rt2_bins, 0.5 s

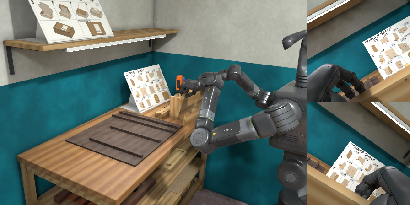R 593 -148 244, 47 13 -87, 87 8 49, 10, tips 14 35 122, 22 60 123, 6 60 123, -10 43 56, -22 42 51. L 574 42 243, 48 -16 -86, -88 -7 -48, 10, tips 13 -35 122, 25 -60 124, 3 -59 123, -10 -43 56, -22 -42 50. Base. Camera -179 1228 689, 60 -73 -34, -76 -65 3

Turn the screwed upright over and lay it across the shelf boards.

0 167 66 158 129 115 135 255 128 127 129 128 127 127 128 128 128 128 128 128 128 128 128 161 65 158 130 115 135 255 128 129 129 128 128 128 128 129 128 128 128 128 128 128 128 128 128 128
